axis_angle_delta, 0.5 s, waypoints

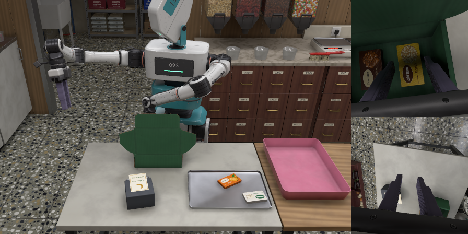R 545 -406 365, 24 18 -95, -96 -13 -27, 32. L 389 -80 44, 40 8 -91, 19 -98 0, 66. Base. Camera 1755 297 1072, -85 -15 -50, -18 98 1

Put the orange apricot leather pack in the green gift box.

right position: 0.0 0.0 0.0
left position: -2.5 3.3 9.2; rotation: 0.04 0.89 0.44 4.1; gripper: 10.6
base: 0.0 0.0 0.0
